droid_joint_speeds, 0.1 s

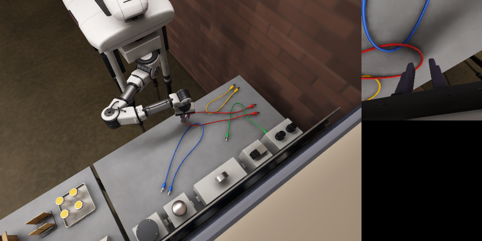R joints 64 94 -84 142 99 -90 103, 529 43 62, -3 2 -100, -42 -91 0, 29. Torso joints 621. Base. Camera 1042 -269 1177, -40 22 -89, 55 83 -5

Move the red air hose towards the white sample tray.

[-0.01, -0.12, -0.27, 0.01, -0.29, 0.07, -0.10, 0.74, 0.000, 0.000, 0.000, 0.00]
